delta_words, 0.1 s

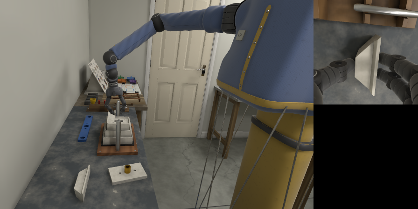R -230 515 1286, 14 99 3, 97 -14 21, 35, tips 0 -30 177, 15 28 178, -15 28 178. Camera 551, 3 33 94, 100 -9 0

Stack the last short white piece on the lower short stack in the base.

R right 0 close 19t500505500i500495500m500494500
